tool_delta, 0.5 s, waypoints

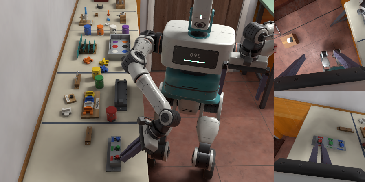R -33 967 833, -64 77 -4, -6 0 100, 12. L 405 744 963, 0 100 0, -97 0 24, 128. Base. Camera 1008, 1 61 79, 100 -2 0

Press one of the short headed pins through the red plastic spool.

R497500498500500500488 B500500500
